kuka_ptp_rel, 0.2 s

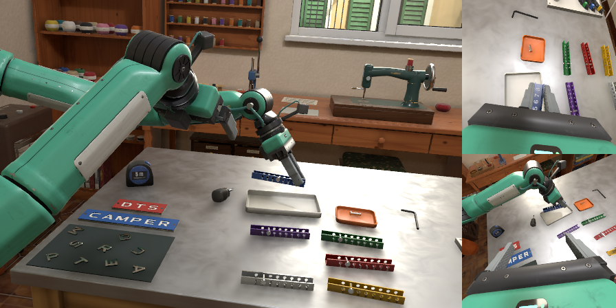R joints 68 28 -45 95 -98 75 -10, 678 -45 261, 29 71 -64, 91 -41 -5, 110. L joints 71 11 -47 45 -129 65 3, 909 138 90, 53 -26 -80, -33 -94 8, 20. Torso joints 578. Camera 700 -801 469, 4 94 -33, 100 -3 5

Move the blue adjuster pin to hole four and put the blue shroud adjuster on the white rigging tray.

L: PTP_REL {A1 0.19, A2 -1.17, A3 -1.10, A4 -4.33, A5 -1.08, A6 -3.43, A7 -2.37}
L: GRIP(0.0)
